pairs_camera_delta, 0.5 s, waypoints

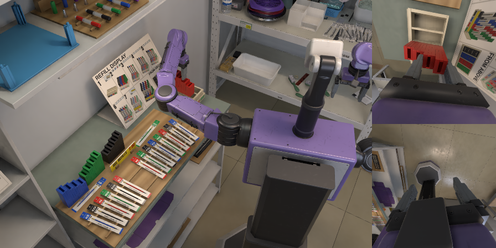R 651 -115 1416, 1 68 73, 97 17 -18, 94. L -35 -245 1730, 2 68 73, -81 -41 41, 53. Base. Camera 1265, -1 -68 -73

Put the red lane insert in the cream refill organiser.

R: position x=+0 y=+0 z=-1 | L: position x=+8 y=+2 z=+12 rotation rx=+0.4 ry=-1.1 rz=-1.3 grip=-13 | base forward=+0 left=+0 turn_left=+0.0
